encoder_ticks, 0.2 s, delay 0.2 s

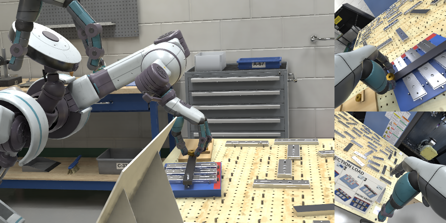R joints 32 116 32 52 112 -92 -22, 561 -810 444, 0 0 -100, 100 0 0, 119, tips 21 -14 152, 30 130 154, 6 130 155. L joints 152 30 -100 125 73 -85 99, 634 -25 73, 0 2 -100, -100 -6 0, 20, tips 22 -38 152, 33 -78 154, 9 -78 154. Torso joints 273. Camera 944 -1650 521, -22 96 -19, 97 22 -6
2411,3364,2416,2637,3326,996,1797,119,21,-14,152,30,130,154,6,130,155,3776,2395,906,3473,2877,1076,3173,20,22,-38,152,33,-78,154,9,-78,154,273

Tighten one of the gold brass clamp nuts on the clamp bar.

2412,3363,2415,2638,3325,996,1797,119,21,-14,152,30,130,154,6,130,155,3722,2512,943,3467,2938,1350,2637,4,24,-59,146,32,-66,151,8,-68,149,273
